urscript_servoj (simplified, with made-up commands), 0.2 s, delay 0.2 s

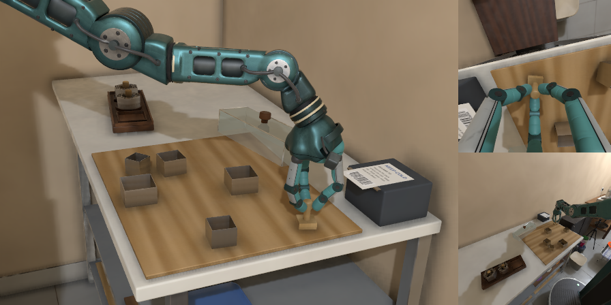R joints 73 54 34 -12 -51 -162, 242 -605 60, 0 1 -100, -5 100 1, 14, tips 0 -14 152, 14 8 152, -14 8 152. Torso joints 667. Camera -629 -808 541, 85 35 -40, 39 -92 2
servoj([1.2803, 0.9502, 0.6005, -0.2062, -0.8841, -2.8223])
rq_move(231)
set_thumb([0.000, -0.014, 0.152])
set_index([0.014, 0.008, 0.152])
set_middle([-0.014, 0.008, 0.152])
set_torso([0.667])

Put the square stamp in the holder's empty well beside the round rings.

servoj([1.2804, 0.9369, 0.6978, -0.1937, -0.9660, -2.8434])
rq_move(255)
set_thumb([0.000, -0.008, 0.150])
set_index([0.005, 0.003, 0.148])
set_middle([-0.005, 0.003, 0.148])
